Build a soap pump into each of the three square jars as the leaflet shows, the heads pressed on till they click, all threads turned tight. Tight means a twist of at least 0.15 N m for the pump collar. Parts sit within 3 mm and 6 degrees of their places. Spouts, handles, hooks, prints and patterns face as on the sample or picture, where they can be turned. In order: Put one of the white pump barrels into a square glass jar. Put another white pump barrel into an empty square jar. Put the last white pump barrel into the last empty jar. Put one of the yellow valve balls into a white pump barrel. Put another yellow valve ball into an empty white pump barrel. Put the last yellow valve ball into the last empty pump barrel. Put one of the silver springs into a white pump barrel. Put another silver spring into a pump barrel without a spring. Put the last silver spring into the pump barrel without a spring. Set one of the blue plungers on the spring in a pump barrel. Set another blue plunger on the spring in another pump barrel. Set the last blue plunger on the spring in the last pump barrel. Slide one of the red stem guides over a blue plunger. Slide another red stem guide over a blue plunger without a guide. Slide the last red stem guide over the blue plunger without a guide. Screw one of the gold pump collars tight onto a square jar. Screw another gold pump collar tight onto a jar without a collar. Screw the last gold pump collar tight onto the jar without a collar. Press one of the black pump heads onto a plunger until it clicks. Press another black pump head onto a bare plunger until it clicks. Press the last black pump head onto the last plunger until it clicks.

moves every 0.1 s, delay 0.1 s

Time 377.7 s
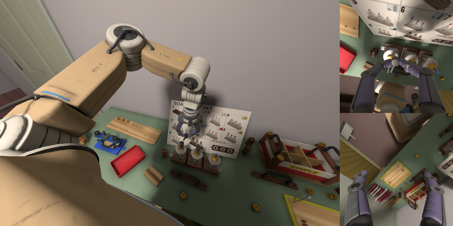C542 R602564232500600500462500593126t500426646i500574647e610490178 L523607331500600500600500495013t500514645i500483646e473517337 E538542

L547490471500494499500e545496469
L546492471500495499500
L543499473500496499500
L537506476500497499500
L522511485
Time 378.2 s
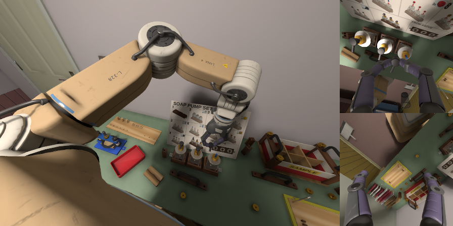C542 R602565232500600500462500593126t500426646i500574647e610490178 L549605315499600500600501506013t500514645i500483646e499518317 E538542

L509511494
L501507499
L499502500
hold
hold
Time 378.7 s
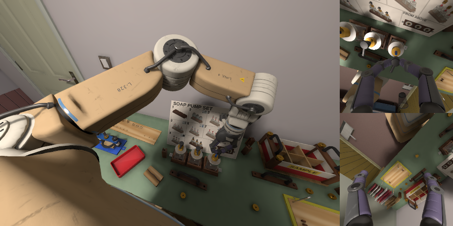C542 R602565232500600500462500593126t500426646i500574647e610490178 L554609312500600500600500507013t500514645i500483646e502521315 E538542

hold
hold
L497499500
L496499501
L496499501
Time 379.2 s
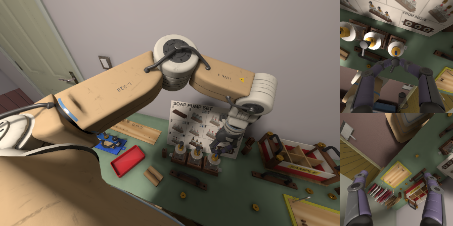C542 R602565232500600500462500593126t500426646i500574647e610490178 L554609312500600500600500507013t500514645i500483646e502521315 E538542

hold
Lt500471483i500545469
hold
L498499500
L499502502500497500500
L500505504500496500500
L500507503500497500500
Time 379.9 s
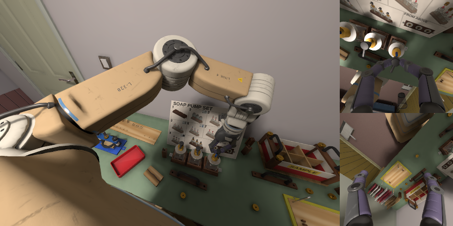C542 R602565232500600500462500593126t500426646i500574647e610490178 L553610313500600500600500510013t500514645i500484646e502521316 E538542

L500507501
L499508499
L498508499
L498508499
L498507498
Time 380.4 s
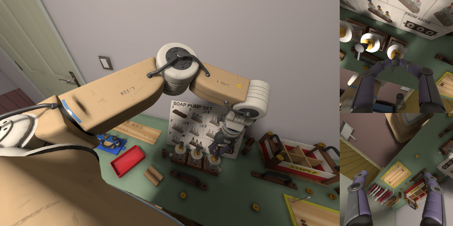C542 R602565232500600500462500593126t500426646i500574647e610490178 L554615314500600500599500511013t500514645i500483646e503525316 E538542

hold
hold
hold
L497506499
L497510498
L497512498
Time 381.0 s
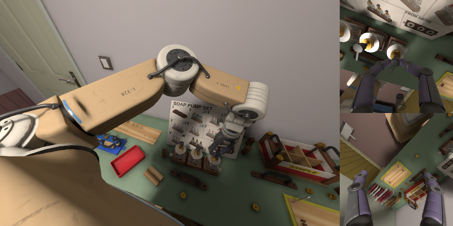C542 R602565232500600500462500593126t500426646i500574647e610490179 L554616313500600500599500511013t500514645i500483645e503526316 E538542

L497513498
L497511498500500500500t500470482i500544472
hold
hold
L497508500
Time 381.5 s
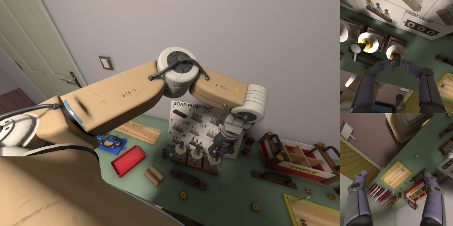C542 R602565233500600500462500593126t500426646i500574647e610490179 L554617314501600501599499512013t500514644i500484644e503527316 E538542

L497504501
L498501503
L498499504
L498499503
hold
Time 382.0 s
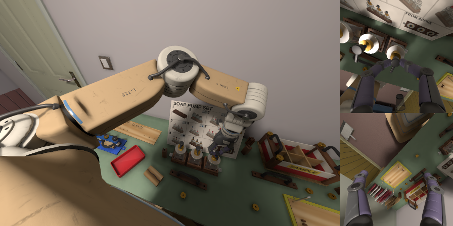C542 R602565232500600500462500593126t500426646i500574647e610490179 L554617314500600500599500511013t500514644i500484645e503526316 E538542

hold
hold
L498500499
L497500498t500477488i500535481
Lt500492497i500513496
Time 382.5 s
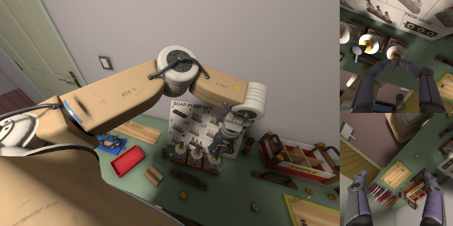C542 R602565232500600500462500593126t500426646i500574647e610490178 L554616314500600500599500511013t500514644i500484645e503526316 E538542

Lt500501500i500499500
Lt500503500i500497500
Lt500503500
hold
hold
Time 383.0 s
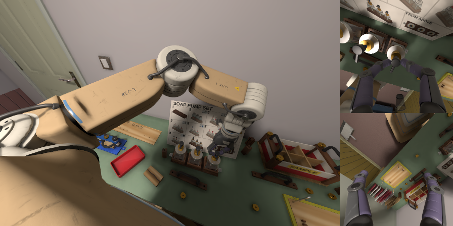C542 R602565232500600500462500593126t500426646i500574647e610490178 L554617314500600500599500511020t500518645i500480646e503526316 E538542

hold
L498494500t500502500i500499500
L498489500t500503501
L498480499t500503501i500498501
L499472497t500503501
L499470491
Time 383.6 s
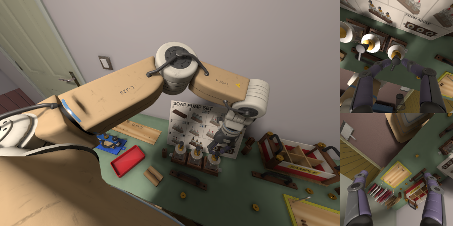C542 R602565232500600500462500593126t500426646i500574647e610490178 L554613314500600500599500511024t500521645i500479646e502524316 E538542

L499475485
L500482485
L500489488
hold
hold
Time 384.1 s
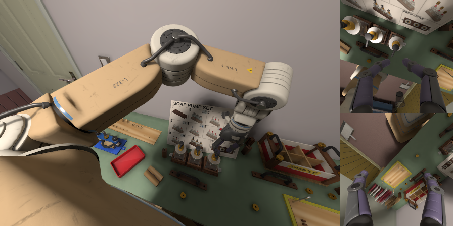C542 R602565232500600500462500593126t500426646i500574647e610490178 L554602308500600500599500511027t500522646i500478647e502517313 E538542

hold
L493500502t500501500i500499500
L486501505
L475502510500501500500e482493518
L466504515500503500500e475490523
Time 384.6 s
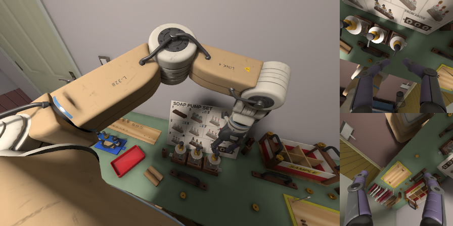C542 R602565232500600500462500593126t500426646i500574647e610490178 L552602309500600500599500511028t500523646i500478647e500517316 E538542

L457505520500504500500e467493529
L453506521499505500500e464498530
L450507522499505501500
L452506522500505501500
L456507520500504500500
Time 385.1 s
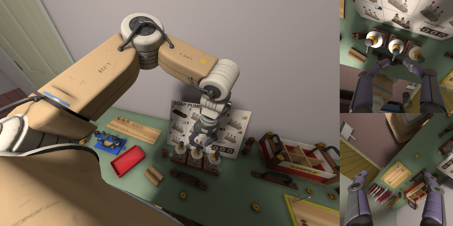C542 R602564232500600500462500593126t500426646i500574647e610490178 L531605319500600500600500504029t500523646i500477647e482513330 E538542

L461508518500503500500
L472509512
L484508506
L493505502500500501500
hold
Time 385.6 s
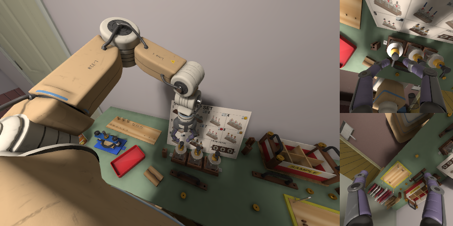C542 R602564232500600500462500593126t500426646i500574647e610490178 L515610326500600500600500500029t500523646i500477647e468515338 E538542

hold
hold
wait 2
L500499500
hold
hold
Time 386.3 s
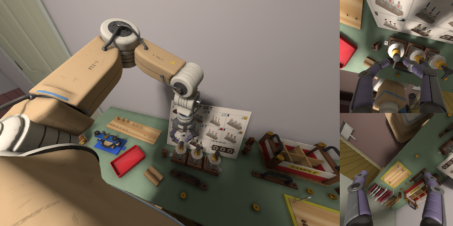C542 R602564232500600500462500593126t500426646i500574647e610490178 L515610327500600500600500500029t500523646i500477647e468515338 E538542

hold
L499504499
L499509499
L499512499
L499511500
L499506500
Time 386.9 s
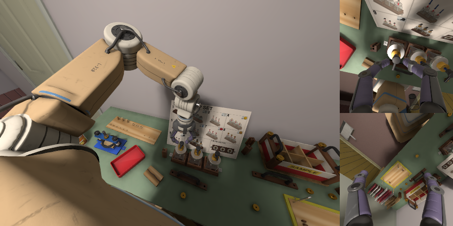C542 R602564232500600500462500593126t500426646i500574647e610490178 L515614327500600500600500500029t500523646i500477647e469519339 E538542

hold
hold
Lt500496500i500505500
hold
Lt500496500i500505500
Lt500496500i500505500
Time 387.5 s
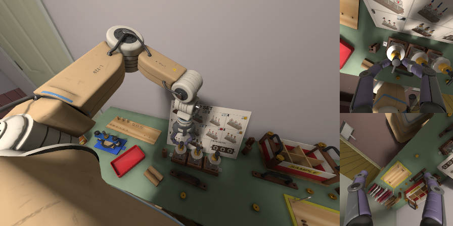C542 R602564232500600500462500593126t500426646i500574647e610490178 L515616327500600500600500500023t500520646i500480647e470519339 E538542

Lt500496500i500505500
Lt500498500i500501500
Lt500495498i500510496
Lt500488495i500519492
Lt500483492i500526487
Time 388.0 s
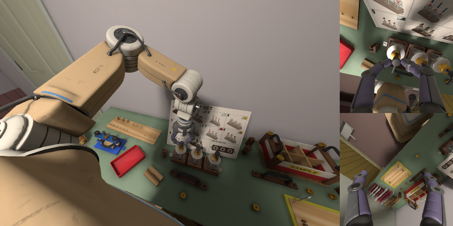C542 R602564232500600500462500593126t500426646i500574647e610490178 L515616327500600500600500500017t500517646i500484647e469519339 E538542

L498500499500499498500t500484493i500524488
L497500499500499497500t500483493i500525488
L496500499500498497500t500484493
L497500499500498497500t500487495i500519492
Lt500496499i500507498
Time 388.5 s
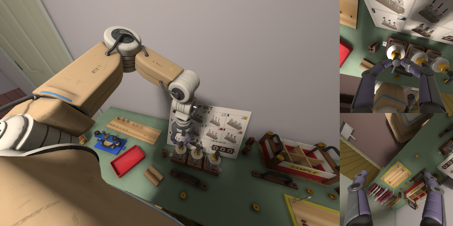C542 R602564232500600500462500593126t500426646i500574647e610490178 L514616327503600500600497501015t500516645i500485646e467519340 E538542

Lt500501500i500499500
Lt500503500i500497500
Lt500504500i500496500
hold
Li500497500
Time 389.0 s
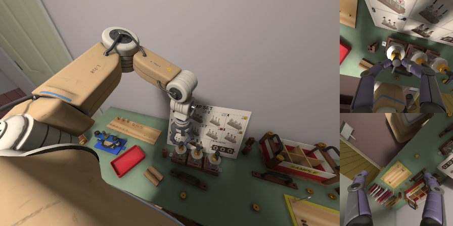C542 R602564232500600500462500593126t500426646i500574647e610490178 L514616327504600500600496502021t500520646i500482646e466520340 E538542

Lt500501500i500497500
Lt500501500
Lt500501500
Lt500501500
Li500499500
hold
L499498500
L499494500
L499489500
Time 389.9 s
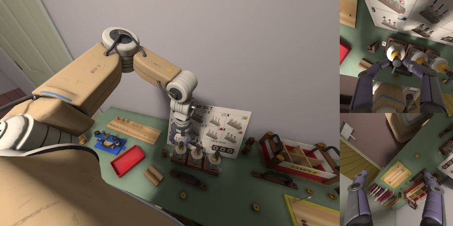C542 R602564232500600500462500593126t500426646i500574647e610490178 L514616327504600500600496502029t500523646i500477646e466519340 E538542

L498480499
L497473500
L492470502
L487474503
L486481504
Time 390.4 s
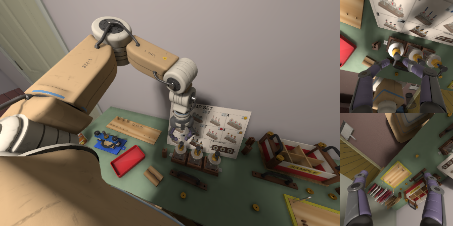C542 R602564232500600500462500593126t500426646i500574647e610490178 L512605328505600500600495502029t500523646i500477646e460512339 E538542

L489489503
L494495501
hold
hold
hold
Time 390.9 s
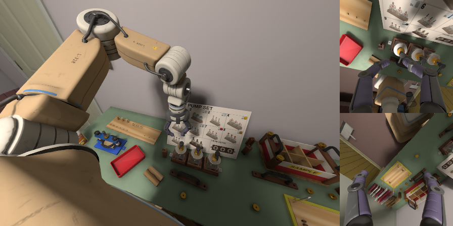C542 R602564232500600500462500593126t500426646i500574647e610490178 L509601329504600500600496502029t500523646i500477646e457511339 E538542

hold
hold
hold
hold
hold
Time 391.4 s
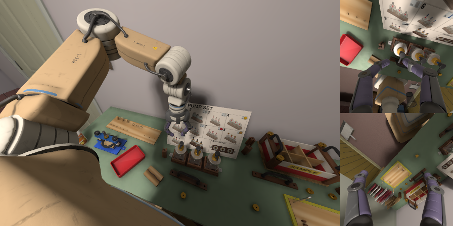C542 R602564232500600500462500593126t500426646i500574647e610490178 L509601329504600500600496502029t500523646i500477646e457511339 E538542

hold
hold
hold
hold
hold
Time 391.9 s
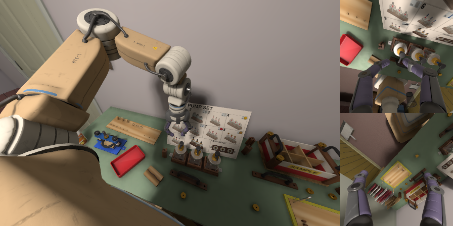C542 R602564232500600500462500593126t500426646i500574647e610490178 L509601329504600500600496502029t500523646i500477646e457511339 E538542

done
